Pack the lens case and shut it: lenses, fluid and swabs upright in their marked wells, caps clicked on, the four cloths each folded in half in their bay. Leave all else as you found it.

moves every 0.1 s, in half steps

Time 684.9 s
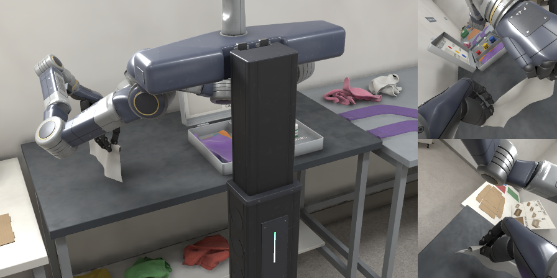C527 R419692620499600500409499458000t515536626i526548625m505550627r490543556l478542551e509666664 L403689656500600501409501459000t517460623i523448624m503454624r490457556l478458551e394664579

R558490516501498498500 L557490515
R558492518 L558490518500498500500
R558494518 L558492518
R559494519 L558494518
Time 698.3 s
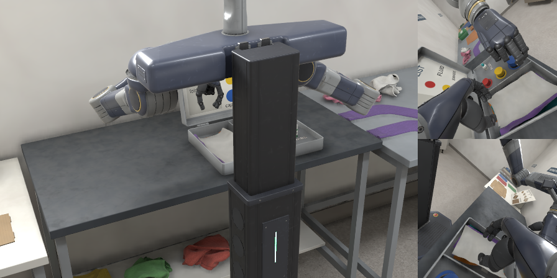C527 R529690667496600499410496458035t515522624i524572625m506572625r490540566l479539560e614669646 L494689687497600500410498457035t514478624i524428625m506428625r490459566l478461559e420661626

R500478500 L481486479
R500484500503500497500 L485490483499500497500
R501490498 L490494487
R501496498 L494496493
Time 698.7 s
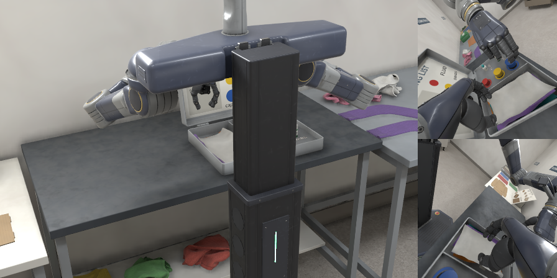C527 R529686667499600500410499457035t515522624i524572625m506572625r490540566l479539560e614666649 L491687684500600500410500457035t514478624i524428625m506428625r490459566l478461559e417662622

R501498498
hold
hold
B496500500
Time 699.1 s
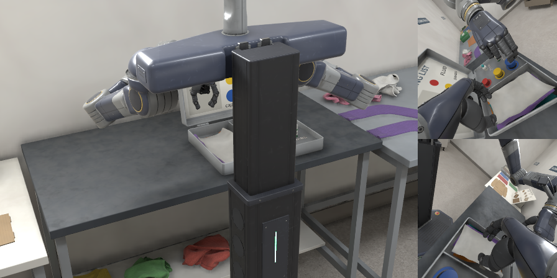C527 R529686667499600500410499457035t515522624i524572625m506572625r490540566l479539560e614666649 L491687684500600500410500457035t514478624i524428625m506428625r490459566l478461559e417662622

B483500500
B468500500
B458500500
B456500500
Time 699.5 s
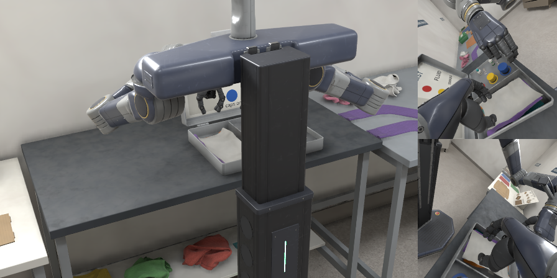C527 R536686654499600500410499457035t515522624i524572625m506572625r490540566l479539560e620666638 L498687670500600500410500457035t514478624i524428625m506428625r490459566l478461559e422662611

R500498494500500500500 L500498494 B464500500
B480500500
hold
hold
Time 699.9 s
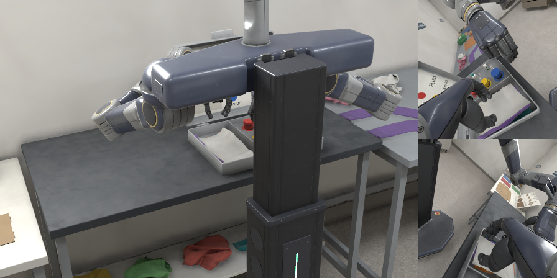C527 R540686647499600500410499457035t515522624i524572625m506572625r490540566l479539560e624666629 L501687663500600500410500457035t514478624i524428625m506428625r490459566l478461559e427662602

hold
hold
hold
hold
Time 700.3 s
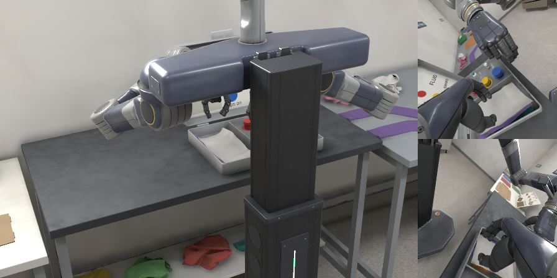C527 R539686647499600500410499457035t515522624i524572625m506572625r490540566l479539560e624666630 L501687664500600500410500457035t514478624i524428625m506428625r490459566l478461559e426662603

R499498497
hold
hold
hold
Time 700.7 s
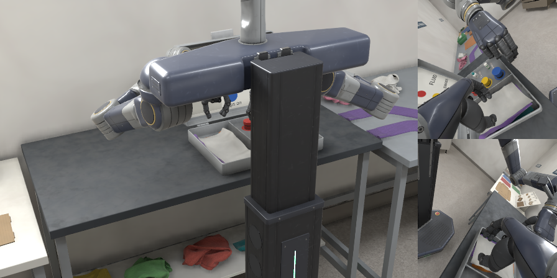C527 R539686648499600500410499457035t515522624i524572625m506572625r490540566l479539560e624666630 L500687664500600500410500457035t514478624i524428625m506428625r490459566l478461559e426662602

R497488503500506500500 L493496491i500499500m500499500
R494476515500512500500 L487496486t501501500
R488464528500516500500 L478496484
R484456539500520500500 L472494484i500499500m500499500
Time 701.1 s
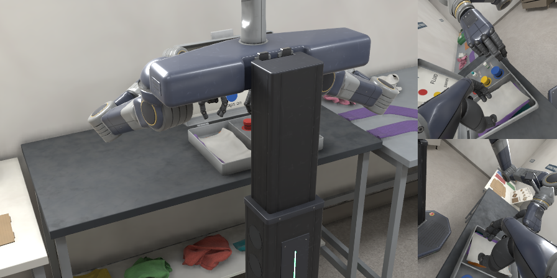C527 R537680653499600500406499467035t515522624i524572625m506572625r490540566l479539560e623663633 L497687662500600500410500457037t515479624i524427626m506427625r490459566l478461559e425663600

R481452544501524498500 L471494481t500501500
R481450546501526498500i500501500 L468494478
R482448547500526500500i500500501e493454536 L469492476
R484450548502526501500 L469494476t500501500i500499500m500499500
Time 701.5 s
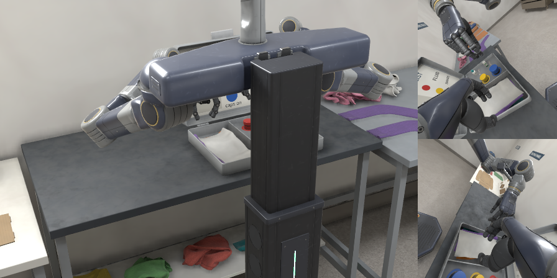C527 R533669664500600500401500486035t515522624i524573626m506572625r490540566l479539560e621654642 L490685657500600500410500457038t515480624i524427626m506427625r490459566l478461559e421664595

R483452549503526499500i500499500 L469496476501502498500
R481452551500526500500i500498499 L469496476t500501500
R483454551500528500500m500499500 L471496477500500500500e482500475
R484454552500528500500m499500500 L471498477t500501500
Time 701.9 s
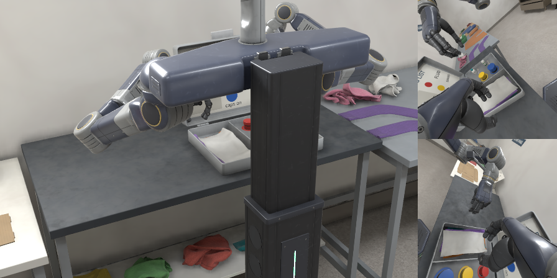C527 R530659676500600500400500507034t515522624i524570625m506571625r490540566l479539560e618645649 L484685653501600501410501457040t515480624i524426626m506426625r490459566l478461559e417666589

R485454550500528500500t500505499i499498500m500498499r500500499l500500499e483452525 L471498477
R485454550503528499500t500501500i500500501m500499500r499500500e481450525 L472498475i500499500m500499500
R486452553503528499500t500505499i500499500m500498499r500500499e479456524 L472500475
R488452554500528500500t500499501i500501501m500500501r500500501e477454523 L472500475
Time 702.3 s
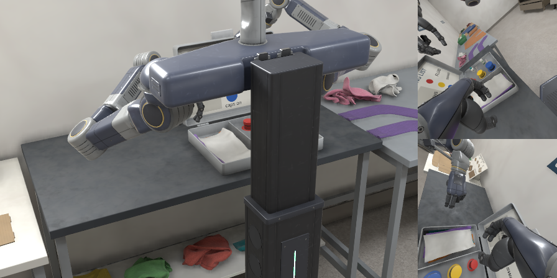C527 R526648688500600500404500528030t515525624i524570625m506570624r490540565l478539559e614635654 L477685648501600501410501457041t515481624i524425626m506425625r490459566l478461559e414668583

R487452555500528500500t500503500i500498500m500499500r501500500e480454517 L470498472
R487456555502528501500t500498501i500501500m500501501r500500501l500500501 L472498473t500501500
R487460555502528501500i500500499m500499500 L474500474
R487462557502528501500t500499500 L475500472
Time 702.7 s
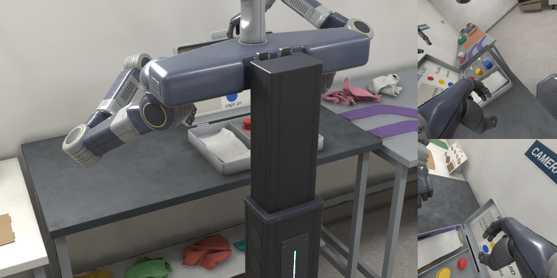C527 R524639702500600500412500548031t515524624i524570625m506570625r490540566l478539560e609625658 L471685642501600500410501457042t515481624i524425626m506425625r490459566l478461559e412669576

R484466558500528500500 L473500471
R484472558501528498500i500501501e455482524 L473500471i500499500m500499500
R483478560503528499500i500499500e450492526 L473498471
R481482561502528501500i500499500e445498527 L476498470t500501500
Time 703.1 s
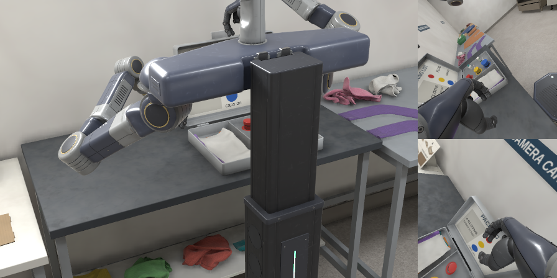C527 R520633716500600500425500566030t515525624i524570625m506569625r490540566l478539560e599620663 L465685636501600501410501457043t515482624i524424626m506424625r490459566l478461559e410671569

R480484563502528501500t500504500m500498500r500500499l501500499e444494524 L476500470
R476488566500528500500t500501500i500499500m500499500l501500500e442482519 L476500470
R476490568501528498500t500505499i500498500m500498499l501500499 L476500468
R476490566503528499500t499498500i500499500m500501500l500499500 L476498468
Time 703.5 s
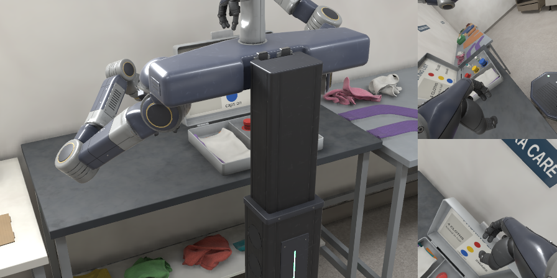C527 R514631731500600499441501581025t516528624i524568625m506568625r490540566l479539559e586616668 L460685630501600500410501457043t515482624i524424626m506424625r490459566l478461559e410673562

R475496563502526501500m500501500 L476498468e496500468
R476502562502524501500 L478500469
R480512552503518499500 L481500473
R482520542503512499500r500500501 L486498477t500501500i500499500m500499500
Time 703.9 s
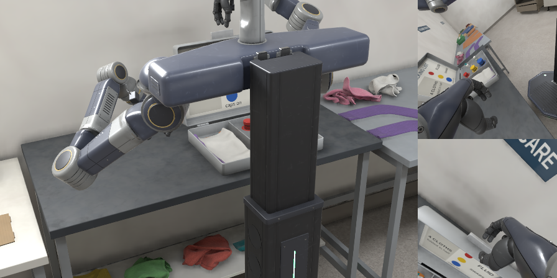C527 R509632744500600499455501589029t515525624i524568625m506569625r490540566l479538559e572613669 L455685624501600500410501457043t515482624i524424626m506424625r490459566l478461559e410674554

R488522529502508501500l500501500 L490498483
R493516517502506501500 L492500488
R500508506
hold
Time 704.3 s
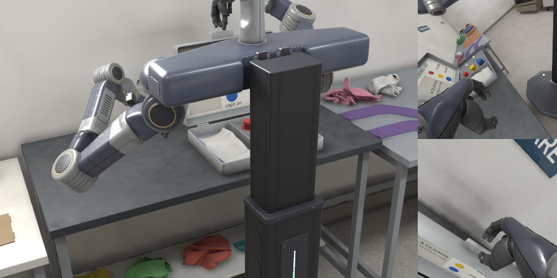C527 R507635748500600500458500591029t515525624i524568625m506569625r490540566l478539559e567614670 L454685622501600500410501457045t515483624i524423626m506423625r490459566l478461559e410675552

hold
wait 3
L503498499
R503498497
hold
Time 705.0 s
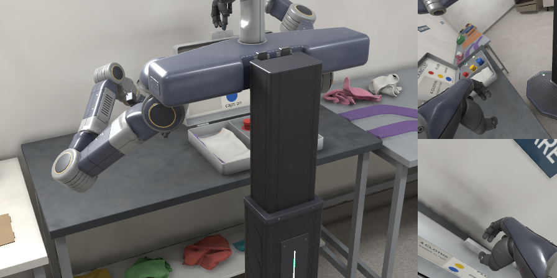C527 R508635748500600500458500591029t515525624i524568625m506569625r490540566l478539559e567614670 L454685622501600500410501457045t515483624i524423626m506423625r490459566l478461559e410675552

hold
hold
R502506496t500502500m500499500r500500499
R502514494t501511498i499496499m500496499r500500498l501500498
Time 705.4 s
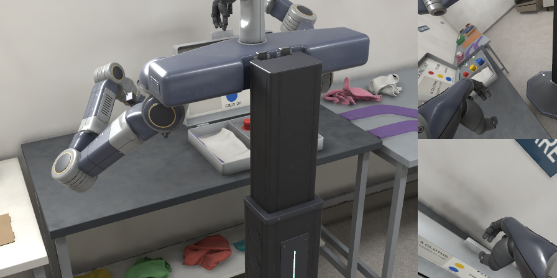C527 R508637748500600500458500591028t515526624i524568625m506568625r490540566l478539559e567615670 L454685622501600500410501457045t515483624i524423626m506423625r490459566l478461559e410675552

R503520493t501503500i500499500m500499500r500500499l501500500
R503522493t501513497i499493499m500494498r500500498l500500498
R503520493t500498501i500500501m500499501r500500501l500500501
R502516494t499500501i500498501m500497501
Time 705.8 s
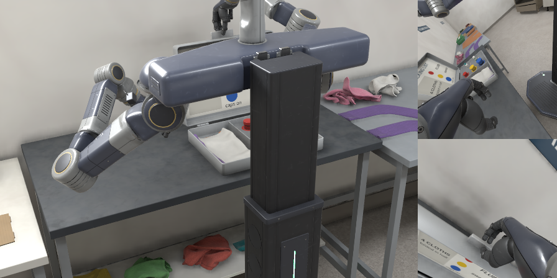C527 R508641747500600500458500591016t516534623i523564625m506564624r490540565l479539558e570618671 L454685622501600500410501457045t515483624i524423626m506423625r490459566l478461559e410675552

Rt499497502i501498501m500498502 L501500498
R503500499t500506499i500496499m500497499r500500499
R501496498t500501500i500498500m500498500r499500500
Rr500500501
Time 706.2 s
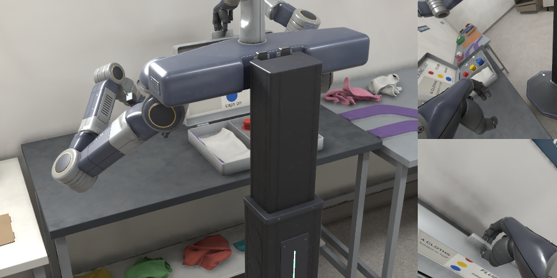C527 R508642747500600500458500591013t515534624i523561625m506562625r490540565l479539559e571619671 L454685622501600500410501457045t515483624i524423626m506423625r490459566l478461559e410675552

Rt500497501r500500501
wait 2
R503498497
R505498493e505494498
R507496488502500501500
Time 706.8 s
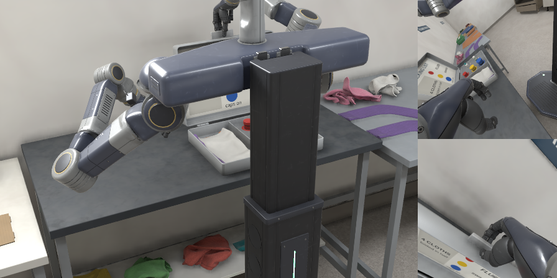C527 R509642746500600500458500591015t515532625i523562626m506562625r490540566l479539559e571618671 L454685622501600500410501457045t515483624i524423626m506423625r490459566l478461559e410675552

R510494482504498502500
R513494475504498502500
R514492471504498502500
R517492466504496502500i500499500
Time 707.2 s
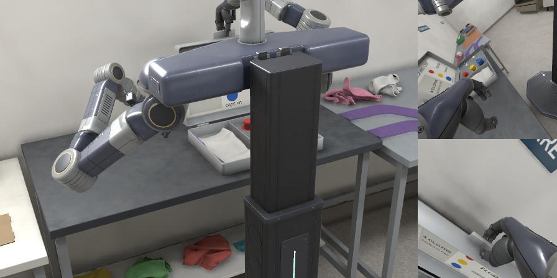C527 R511640742499600504456496590016t515532625i524563626m506562626r490540566l479539559e578619670 L454685622501600500410501457045t515483624i524423626m506423625r490459566l478461559e410675552

R518494462505496504500i500498499m500499499
R519494460505496504500
R520494458506496502500m500499499
R521494455506496502500m500499500e548506483
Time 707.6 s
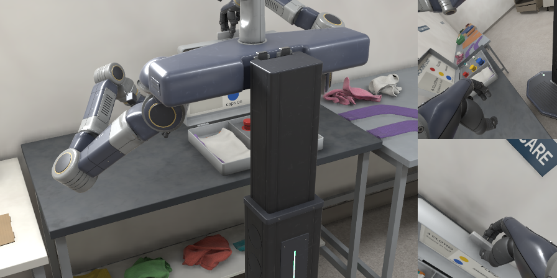C527 R515639733496600508454491588015t515532625i524562625m506562625r490540566l479539559e589622668 L454685622501600500410501457045t515483624i524423626m506423625r490459566l478461559e410675552

R523496451507494505500e552506481
R524498449507494505500m500500501
R524500449505496504500
R523502451506496502500
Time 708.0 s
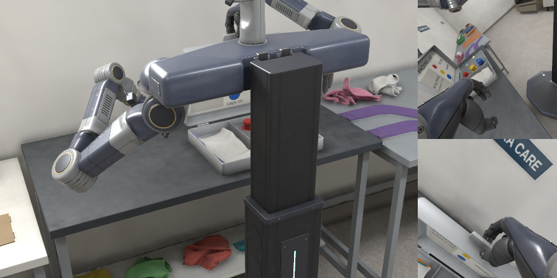C527 R520639723492599513451485586015t515532625i524562625m506562626r490540566l479539559e600624663 L454685622501600500410501457045t515483624i524423626m506423625r490459566l478461559e410675552

R522504453507494503500
R522504453507494505500i500499500
R523506451505494504500e539522475
R522510453505494504500e540518471
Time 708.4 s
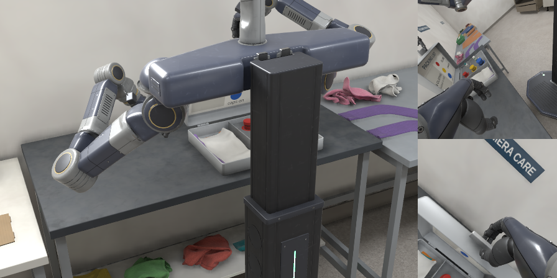C527 R525640713489598518448479583015t515532625i524561625m506562626r490540566l479539559e610629657 L454685622501600500410501457045t515483624i524423626m506423625r490459566l478461559e410675552

R522510453507494505500
R522512453507496505500
R521514455507496505500
R521516455507494505500
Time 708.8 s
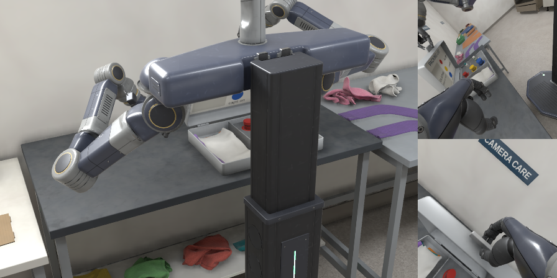C527 R529643703484596523446472579015t515532625i524561625m506562626r490540566l479539559e618635650 L454685622501600500410501457045t515483624i524423626m506423625r490459566l478461559e410675552

R521516455506494502500i500501501
R521518455506496502500e529532462
R521520457507496505500i500501500m500501500e529534456
R520522458507494505500
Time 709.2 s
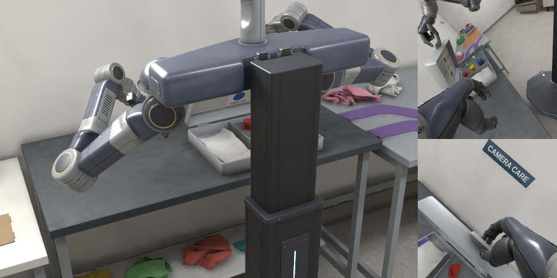C527 R534648694480594527444466576016t515532625i524562626m506562626r490540566l479539559e625643641 L454685622501600500410501457045t515483624i524423626m506423625r490459566l478461559e410675552

R520524458505494504500
R520526458505494504500
R519528460507494505500t500499500i500501500
R519528460507494505500
